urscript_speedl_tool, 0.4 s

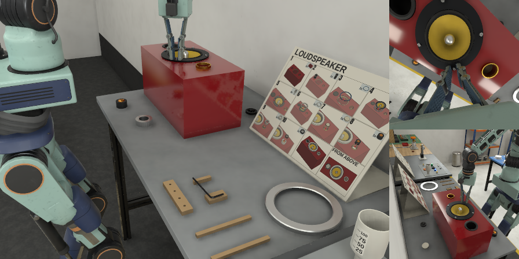R -59 322 1146, 0 100 0, 97 0 -24, 16. Base. Camera 549, 0 47 88, 100 0 0

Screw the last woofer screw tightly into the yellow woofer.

speedl(in_tool([-0.001, -0.001, 0.000, 0.00, 0.00, -0.78]), a=5)
rq_move(226)
set_base([0.000, 0.000, 0.000])
